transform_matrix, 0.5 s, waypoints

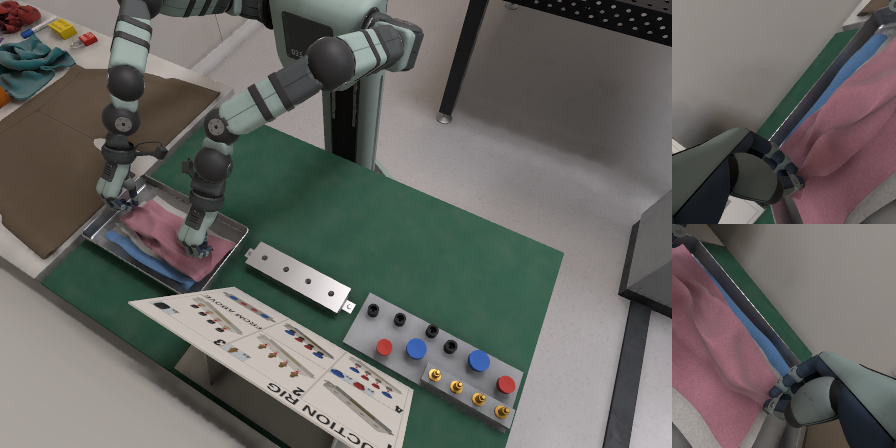R 669 -153 54, 0 2 -100, 100 1 0, 0, tips 14 30 105, 18 43 104, 4 41 101, -10 40 98. L 669 58 54, 2 -1 -100, -100 -2 -2, 0, tips 14 -30 105, 17 -43 103, 4 -41 100, -9 -38 96. Base. Camera 869 518 802, -45 -27 -85, -51 86 -1
right matrix: -0.008 1.000 -0.001 0.669 1.000 0.008 0.017 -0.153 0.017 -0.001 -1.000 0.054; gripper: 0.000; thumb: 0.014 0.030 0.105; index: 0.018 0.043 0.104; middle: 0.004 0.041 0.101; ring: -0.010 0.040 0.098
left matrix: 0.020 -1.000 0.017 0.669 -1.000 -0.020 -0.007 0.058 0.008 -0.017 -1.000 0.054; gripper: 0.000; thumb: 0.014 -0.030 0.105; index: 0.017 -0.043 0.103; middle: 0.004 -0.041 0.100; ring: -0.009 -0.038 0.096
base: 0.000 0.000 0.000

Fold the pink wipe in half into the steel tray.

right matrix: -0.008 1.000 -0.016 0.661 1.000 0.009 0.013 -0.153 0.013 -0.016 -1.000 0.048; thumb: 0.015 0.034 0.104; index: 0.017 0.039 0.102; middle: 0.004 0.040 0.101
left matrix: 0.020 -1.000 0.004 0.661 -1.000 -0.020 -0.007 0.058 0.007 -0.004 -1.000 0.047; thumb: 0.014 -0.036 0.103; index: 0.017 -0.038 0.101; middle: 0.004 -0.039 0.099
